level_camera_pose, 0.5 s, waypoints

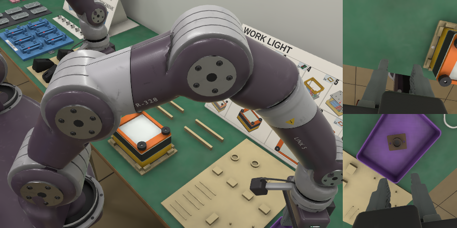R 239 612 322, 1 100 1, 0 1 -100, 32. L -206 586 793, 1 100 0, 67 0 -74, 34. Base. Camera 1543, 0 67 74, 100 0 0
R560653331501600501500501400032 L449646448501600500567500426034 B500500500

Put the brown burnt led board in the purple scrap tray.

done
